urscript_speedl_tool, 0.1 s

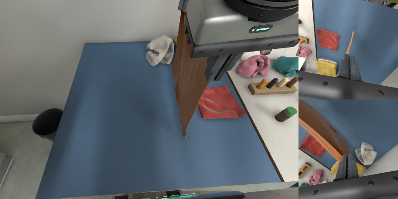R 91 169 418, -8 100 4, -88 -9 47, 2. L 105 168 172, 8 97 22, -99 10 -5, 2. Base. Head -5 55. Camera 546, 0 82 57, 100 0 0

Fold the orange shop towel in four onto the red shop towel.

speedl(in_tool([-0.004, -0.007, -0.001, 0.05, 0.03, 0.12]), a=5) # right
rq_move(255) # right
speedl(in_tool([0.004, -0.008, 0.000, 0.00, 0.00, 0.00]), a=5) # left
rq_move(243) # left
set_base([0.000, 0.000, 0.00])
set_head([0.00, 0.00])
